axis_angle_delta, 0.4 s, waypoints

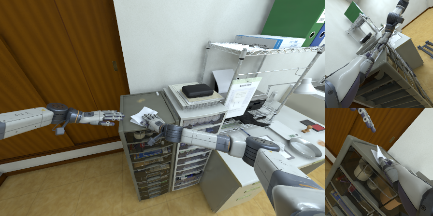R 619 -87 999, 39 15 -91, 86 30 42, 30, tips 55 104 74, 26 144 97, 5 153 102, -18 145 98, -40 123 85. L 635 143 1064, 7 -34 -94, -10 93 -34, 29, tips 56 -104 74, 27 -144 97, 4 -153 102, -18 -145 98, -40 -124 84. Base. Head -15 36. Camera 132 -23 1521, 78 -21 -59, -26 -97 0

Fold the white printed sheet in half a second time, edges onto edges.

right position: 1.7 -0.2 -0.7; rotation: 0.02 0.99 -0.12 2.1; gripper: 2.7; thumb: -0.2 0.1 0.1; index: 0.1 0.0 0.0; middle: -0.1 -0.2 0.3; ring: -0.1 -0.5 0.5; little: 0.0 -0.1 0.0
left position: 1.8 -2.6 -0.2; rotation: 0.00 1.00 -0.01 0.1; gripper: 2.8; thumb: 0.0 0.0 0.0; index: 0.0 0.1 0.1; middle: 0.1 0.1 0.0; ring: 0.0 -0.1 -0.1; little: 0.0 -0.1 -0.1
head: -0.2 0.0
